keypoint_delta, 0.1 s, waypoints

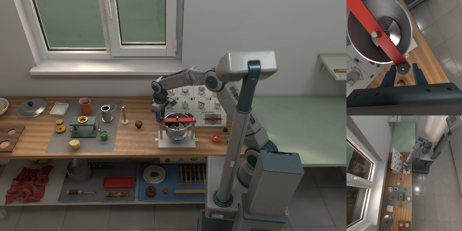R -55 1089 1202, 0 100 -1, -48 -1 -88, 38. Base. Camera 1272, 1 67 75, 100 -1 0

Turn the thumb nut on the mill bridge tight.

R501500500445501501556501501 B500500500
